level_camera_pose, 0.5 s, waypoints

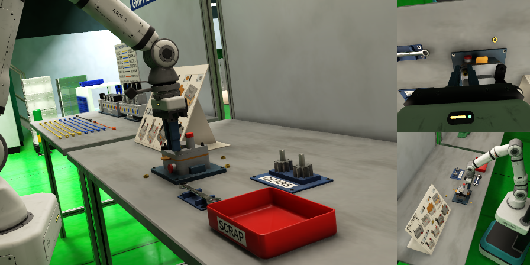R -91 213 1104, 0 100 1, -43 -1 90, 17. Camera 301, -2 17 99, 99 13 0
R477553526500600501457499590017

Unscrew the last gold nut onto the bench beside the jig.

R479553528500600500457499590017
